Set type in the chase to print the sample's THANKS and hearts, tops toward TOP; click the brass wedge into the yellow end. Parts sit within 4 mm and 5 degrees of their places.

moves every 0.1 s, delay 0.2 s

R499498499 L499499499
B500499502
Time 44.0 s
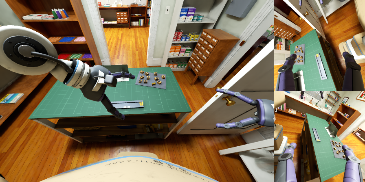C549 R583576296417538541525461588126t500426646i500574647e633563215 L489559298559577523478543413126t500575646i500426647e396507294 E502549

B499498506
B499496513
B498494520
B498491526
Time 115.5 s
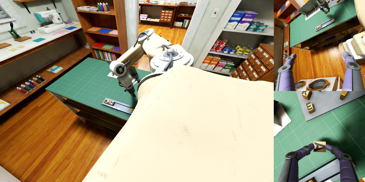C550 R490636361513594531551521417027t500479645i500523646e513543367 L430558242496577563576543452126t500575646i500426647e405506152 E430550

R490499493500508500500e481499496
R490498494500508500500e481499495
R487498492500511499500e476498494
R470499483498525496500e450491484
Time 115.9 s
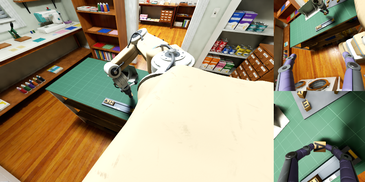C550 R485637358517594530540521411027t500479645i500522646e505542366 L430558242496577563576543452126t500575646i500426647e405506152 E430550

R450500474496539493500e429486470
R444501472495542494500e432489464
R452504476495537497500e452498468
R466507482497528499500
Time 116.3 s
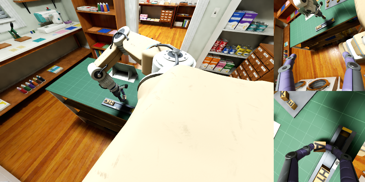C550 R473637352531593519510517402027t500479645i500522646e485539359 L430558242496577563576543452126t500575646i500426647e405506151 E430550

R479507487498518500500
R489506492499510500500
R495504496500505501500
hold
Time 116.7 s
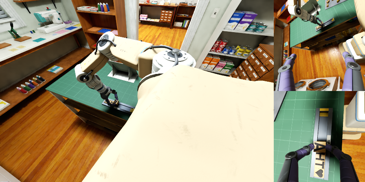C550 R457641344539592499467513406027t500479645i500522646e472541349 L430559242496577563576543452126t500575646i500426647e406506152 E430550

hold
hold
hold
hold
R501499500
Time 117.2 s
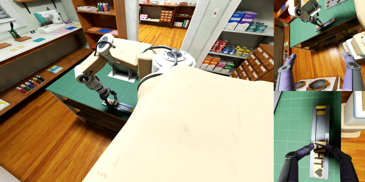C550 R456642343538593498465513407027t500479645i500522646e471542348 L430559242496577563576543452126t500575646i500426647e406506152 E430550

hold
hold
R502498499
hold
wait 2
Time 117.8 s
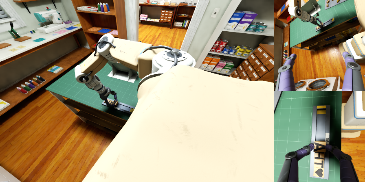C550 R456642343538593498465513407027t500479645i500522646e471542348 L430559242496577563576543452126t500575646i500426647e406506152 E430550

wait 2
R501500499
R502502499500501500500
R502504500
R502504500
R502504499
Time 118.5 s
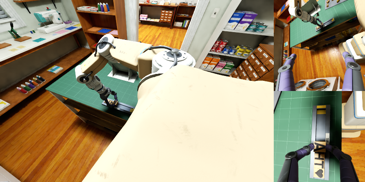C550 R457643344538592498464513407027t500479645i500522646e471542348 L430559242496577563576543452126t500575646i500426647e406506152 E430550

R501504499
R501504500
R501503499
R500501497
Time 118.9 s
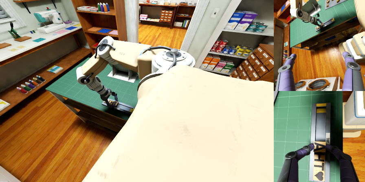C550 R457645344538592498464512407027t500479645i500522646e470544347 L430559242496577563576543452126t500575646i500426647e406506152 E430550

R500499497499500501500
R500499499496500502500
R501501501493500503500
R501502502492500503500
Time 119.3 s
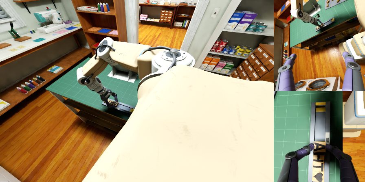C550 R456646343537593497464511407027t500479645i500522646e470545347 L430559242496577563576543452126t500575646i500426647e406506152 E430550

R501503501494500502500
R500503501497500501500
R501502500
hold
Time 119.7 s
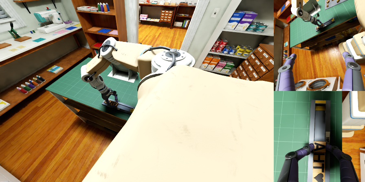C550 R456648344534593488464501407027t500479645i500522646e473546349 L430559242496577563576543452126t500575646i500426647e406506152 E430550

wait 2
R502499499t500514495i500477491
Rt500501500i500497500
R502498499t500498500i500502500
Rt500497500i500504500
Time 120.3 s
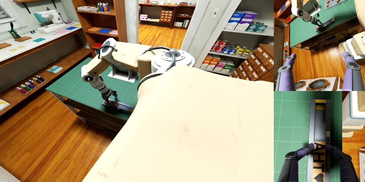C550 R456648344534593487464501407028t500478645i500522646e473546349 L430559242496577563576543452126t500575646i500426647e406506152 E430550

Rt500495500i500506500
Rt500494500i500506500
R501499499t500496500i500506500
R501498499i500505500
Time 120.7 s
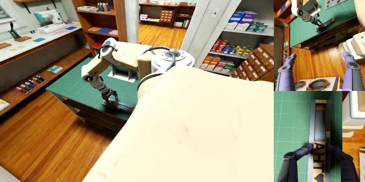C550 R456648344534593488464501407037t500473646i500526646e473546349 L430559242496577563576543452126t500575646i500426647e406506152 E430550

R501495499i500504501
R501491499i500502501
R502484500500501500500i500499500
R504478501501503500500i500497500
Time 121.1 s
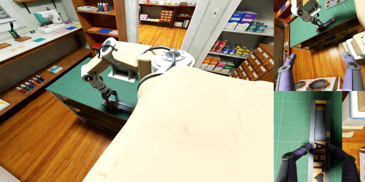C550 R456647344534593488464501407045t500470646i500532647e473546349 L430559242496577563576543452126t500575646i500426647e406506152 E430550

R509476505503507499500
R515479509506511498500
R524486516512518497500
R532493522519525497500e522494515
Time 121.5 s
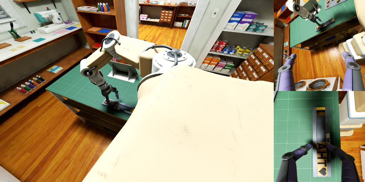C550 R458640346534593488459503409043t500470646i500530647e476541353 L430559242496577563576543452126t500575646i500426647e406506152 E430550

R542497529527532500500e529489518
R549499533533537505500e537491520
R552498535533540512500
R554498538531543518500
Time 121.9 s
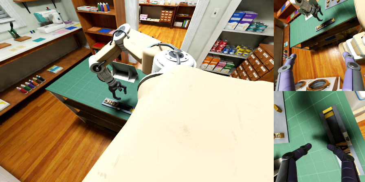C550 R473637357533594504427529438043t500470646i500529647e487537360 L430558242496577563576543452126t500575646i500426647e406506152 E430550

R555498539525545520500
R554499539518545517500
R554499540512547511500
R553498541507547505500
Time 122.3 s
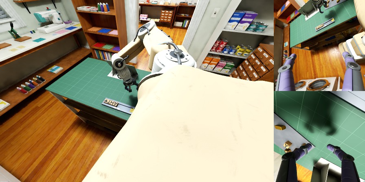C550 R494637374520594526402520505043t500470646i500529647e514536368 L430558242496577563576543452126t500575646i500426647e405506152 E430550

R553498542503549501500
R553498542501549498500
R552498541501548498500
R549499538503545499500
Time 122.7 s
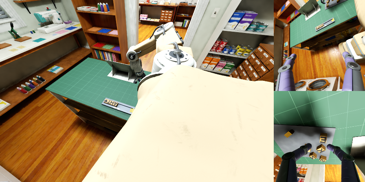C550 R516637391530594516428512568043t500470646i500529647e533537367 L430558242496577563576543452126t500575646i500426647e405506151 E430550

R544502534506539499500
R536505528508531499500
R527507520508522500500
R519508513507515500500
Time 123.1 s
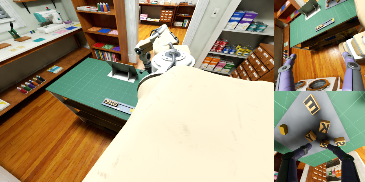C550 R536638406536593499481509598043t500470646i500529647e529539367 L430558242496577563576543452126t500575646i500426647e405506151 E430550

R511506507505509500500
R505504503503504500500
R501501500
hold
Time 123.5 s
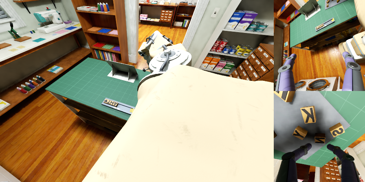C550 R543641412536593499501501600043t500470646i500529647e524545367 L430558241496577563576543452126t500575646i500426647e405506151 E430550

R501498498
hold
hold
hold
hold
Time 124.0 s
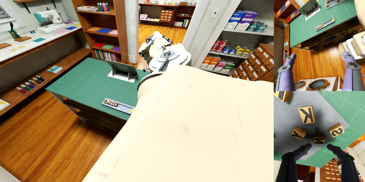C550 R543642412536593499501500600043t500470646i500529647e524546367 L430558242496577563576543452126t500575646i500426647e405506151 E430550

R500498497
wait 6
R501501498
R501504498
R500508498
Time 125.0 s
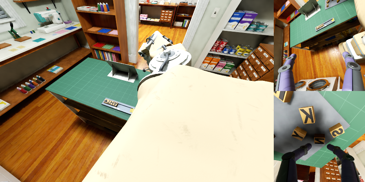C550 R543642412536593499501500600043t500470646i500529647e524545367 L430558242496577563576543452126t500575646i500426647e405506151 E430550

R500511498
R500511498
R501507498
hold
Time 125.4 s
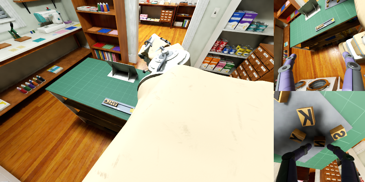C550 R543646412536593499501500600043t500470646i500529647e522549366 L430558242496577563576543452126t500575646i500426647e405506151 E430550

R501499499
hold
hold
Rt500505500i500494500
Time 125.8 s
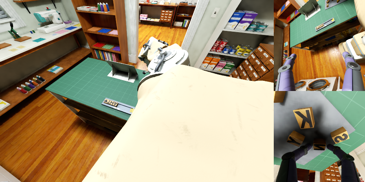C550 R543648412536593499501500600043t500470646i500529647e521551366 L430558242496577563576543452126t500575646i500426647e405506151 E430550

Rt500502500i500496499
Rt500511497i500484495
Rt500504500i500495500
Rt500500501i500501501
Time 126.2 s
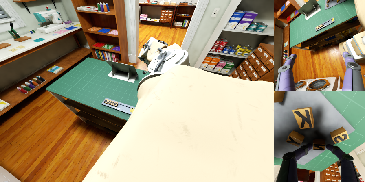C550 R543648412536593499501500600036t500473646i500526647e521551366 L430558242496577563576543452126t500575646i500426647e405506151 E430550

Rt500508498i500488497
Rt500519493i500473489
Rt500526488i500464481
Rt500525489i500465482
Rt500526489i500464482
hold
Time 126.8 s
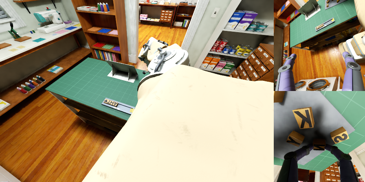C550 R543648412536593499501500600027t500477645i500521645e521551366 L430558242496577563576543452126t500575646i500426647e405506151 E430550

hold
R501494498
R500489498
R499482497
R498477495500497500500
R493475489500491499500
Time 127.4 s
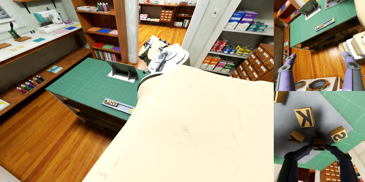C550 R543646412536593499501500600027t500477645i500521645e522550366 L430558242496577563576543452126t500575646i500426647e405506151 E430550

R486477482499484499500
R476486474500475500500
R468493467501467501500
R459497459502457502500
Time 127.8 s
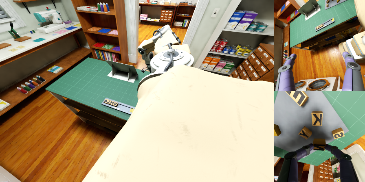C550 R538637407536593505484500599027t500477645i500521645e532539367 L430558241496577563576543452126t500575646i500426647e405506151 E430550

R454498454503450504500
R451499451501447504500
R449499448499446503500
R447499448497446499500
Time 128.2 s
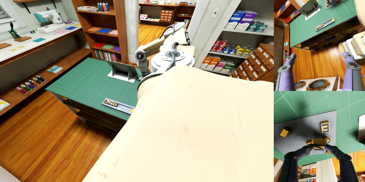C550 R520636392522593529429495570027t500477645i500521645e544536364 L430558242496577563576543452126t500575646i500426647e405506151 E430550

R448499449497446495500
R449500450498447492500
R449499450501448491500e443511510
R449499451503448492500e435509505
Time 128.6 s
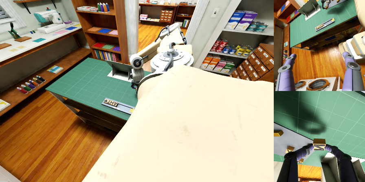C550 R498636371500594534400500499027t500477645i500521645e539537366 L429558242496577563576543452126t500575646i500426647e405506151 E430550

R450499453504449495500
R456502457503454497500
R463505462502459499500
R471507471501468500500
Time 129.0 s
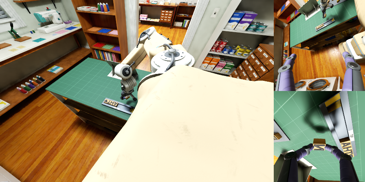C550 R477637352484593532427511432027t500477645i500521645e516541368 L430559242496577563577543452126t500575646i500426647e405506152 E430550

R479508479500477501500
R488506488500487501500
R494504493500494501500
R498501497499498501500
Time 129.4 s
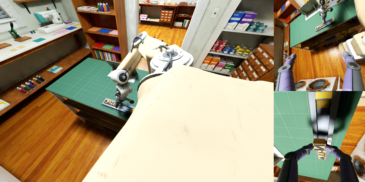C550 R465641341472593525462513409027t500477645i500521645e507546366 L430558242496577563576543452126t500575646i500426647e405506152 E430550

hold
hold
hold
hold
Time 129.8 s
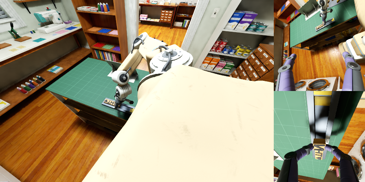C550 R464642340471593523465512407027t500477645i500521645e508547366 L430559242496577563576543452126t500575646i500426647e405506152 E430550

hold
hold
R501499500
hold
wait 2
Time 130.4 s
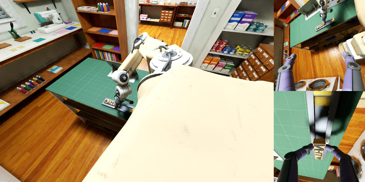C550 R464642340470593523465512407027t500477645i500521645e508546366 L430559242496577563576543452126t500575646i500426647e405506152 E430550

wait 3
R501500498501500500500
R501502499
R501504499t500525490i500463481
R501504499
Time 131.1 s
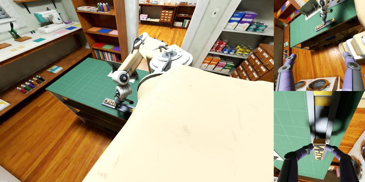C550 R464642340471593524465512407027t500477645i500521645e508547366 L430559242496577563576543452126t500575646i500426647e405506152 E430550

R501504499
R501504499
R500504499
R500503498
